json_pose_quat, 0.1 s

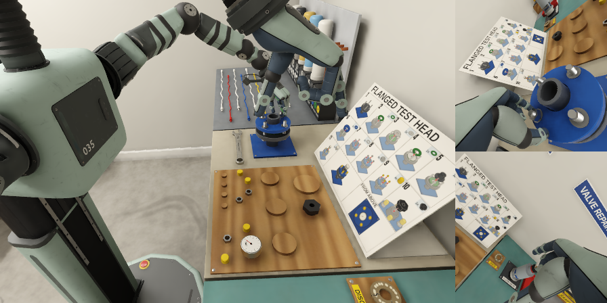R 509 -103 427, -1 0 -100, 100 1 -1, 61, tips 13 -11 103, 13 89 104, 5 37 62, -9 34 56. L 519 485 117, 1 -1 -100, -80 60 -1, 20, tips 13 -19 105, 11 -67 106, 5 -36 62, -8 -34 55. Base. Camera 464 -389 573, -14 79 -59, 99 13 -6
{"right": {"position": [0.509, -0.103, 0.427], "rotation": [0.001, -0.705, -0.709, 0.004], "gripper": 0.061, "thumb": [0.013, -0.011, 0.103], "index": [0.013, 0.089, 0.104], "middle": [0.005, 0.037, 0.062], "ring": [-0.009, 0.034, 0.056]}, "left": {"position": [0.519, 0.485, 0.117], "rotation": [0.003, -0.445, 0.895, -0.005], "gripper": 0.020, "thumb": [0.013, -0.019, 0.105], "index": [0.011, -0.067, 0.106], "middle": [0.005, -0.036, 0.062], "ring": [-0.008, -0.034, 0.055]}, "base": [0.000, 0.000, 0.000]}

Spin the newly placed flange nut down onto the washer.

{"right": {"position": [0.508, -0.105, 0.427], "index": [0.013, 0.088, 0.104], "ring": [-0.008, 0.034, 0.056]}, "left": {"position": [0.520, 0.466, 0.117], "rotation": [0.000, -0.445, 0.896, -0.004], "gripper": 0.018, "thumb": [0.013, -0.018, 0.105], "index": [0.012, -0.060, 0.105]}, "base": [0.000, 0.000, 0.001]}
